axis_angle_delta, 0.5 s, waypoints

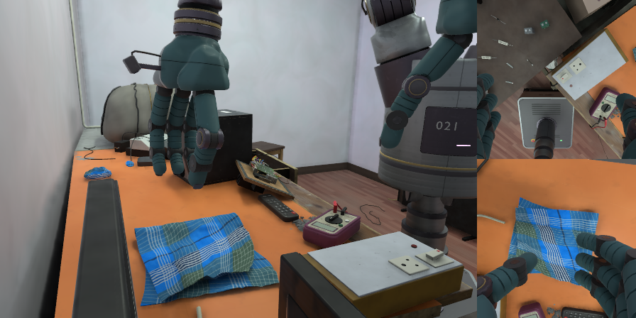R 745 -565 946, 9 -7 -99, -65 -76 0, 65, tips 0 -48 232, 37 45 235, 0 46 235, -37 46 235. L 717 -98 1028, 0 0 -100, 0 -100 0, 202, tips 0 120 232, 37 -117 234, 0 -117 234, -37 -117 234. Camera 1294 -273 1117, -92 -32 -25, -33 94 0

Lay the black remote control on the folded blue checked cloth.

right position: -11.2 4.8 0.4; rotation: -0.01 0.09 1.00 31.6; gripper: 6.6; thumb: 0.0 0.0 0.0; index: 0.0 0.0 0.0; middle: 0.0 0.0 0.0; ring: 0.0 0.0 0.0
left position: 0.0 0.0 0.0; rotation: -0.45 -0.89 -0.12 0.2
